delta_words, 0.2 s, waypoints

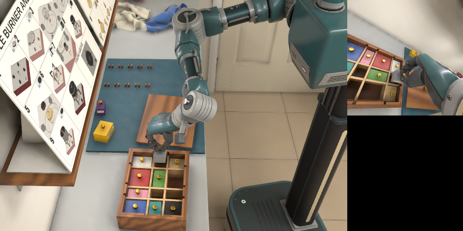R -41 916 806, -2 100 5, -94 -3 33, 4, tips 15 38 124, 23 55 125, 7 59 126, -10 40 61, -20 38 56. Base. Camera 1043, 0 70 72, 100 0 0

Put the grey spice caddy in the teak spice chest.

R down 5 away 1 tipnear 1 close 4t501509497i499496499m500495497r500500500l501500500 B500500500
